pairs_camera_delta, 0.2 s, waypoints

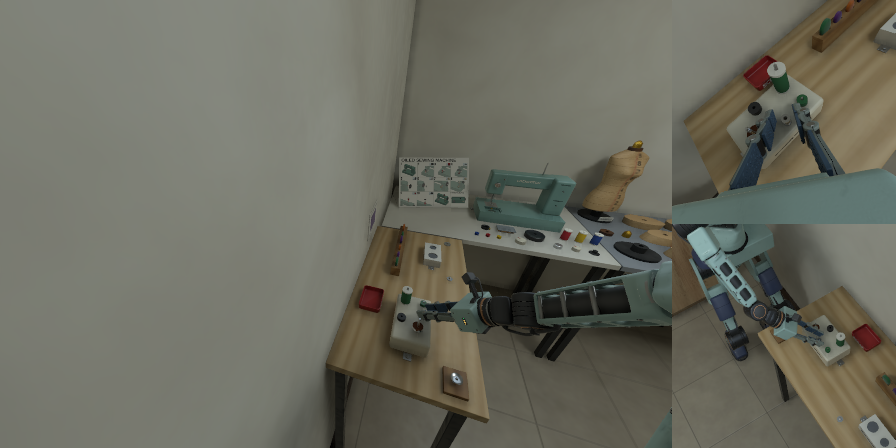R 277 261 749, -45 29 85, 79 -32 52, 32. Camera 703, 0 -86 -52

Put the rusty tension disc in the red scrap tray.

position x=-1 y=-19 z=-14
